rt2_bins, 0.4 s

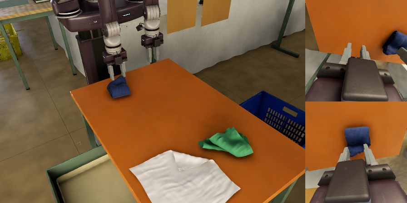R 361 -105 896, 1 1 -100, -8 -100 -1, 45. L 360 90 922, -1 0 -100, 1 -100 0, 30. Base. Camera 1256 -466 1481, -67 41 -62, 54 84 -3

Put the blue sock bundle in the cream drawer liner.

0 130 125 99 128 128 127 1 128 128 128 128 128 128 174 128 128 128
